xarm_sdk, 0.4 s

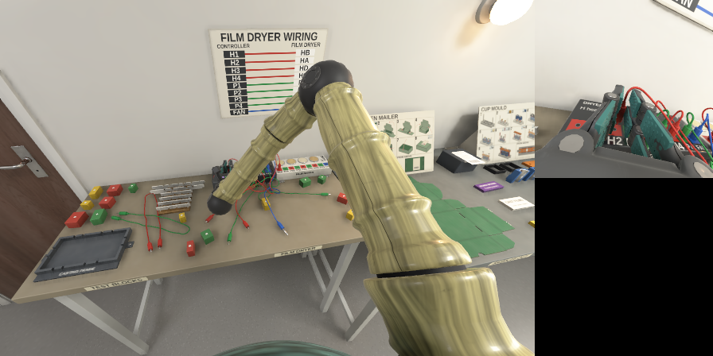R 886 -73 101, 97 -26 -3, -26 -97 0, 13. Base. Head -17 38. Camera 133 -25 611, 75 -23 -61, -29 -96 0
arm.set_servo_cartesian([885.9, -73.2, 100.9, -178.6, -88.1, -16.4])
arm.set_gripper_position(96)
base.move(0.0, 0.0, 0.0)
head.move(-16.9, 37.9)

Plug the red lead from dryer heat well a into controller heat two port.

arm.set_servo_cartesian([885.1, -72.6, 89.6, -178.7, -88.1, -16.3])
arm.set_gripper_position(0)
base.move(0.0, 0.1, 0.0)
